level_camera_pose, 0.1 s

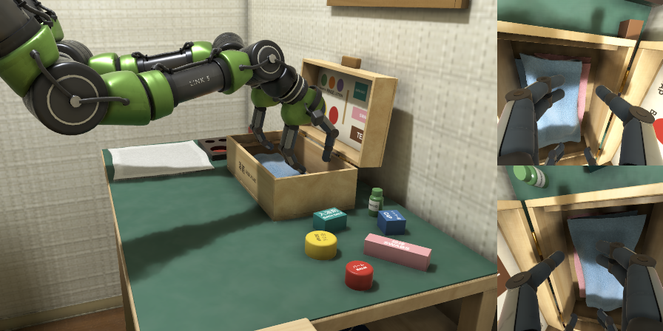R 130 310 888, 22 97 8, -92 23 -33, 45, tips 0 -31 146, 12 30 147, -12 30 147. L 73 310 1044, 22 97 8, 92 -23 33, 44, tips 0 31 146, 12 -30 147, -12 -30 147. Base. Camera 397, 0 34 94, 100 0 0
R533578472522597508408523467045t500500500i500500500m500500500 L518577511522597508592477533044t500500500i500500500m500500500 B500500500

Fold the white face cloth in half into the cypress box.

R530572471517598506407518467045m500501500 L516572510517598506593482533045t500501500
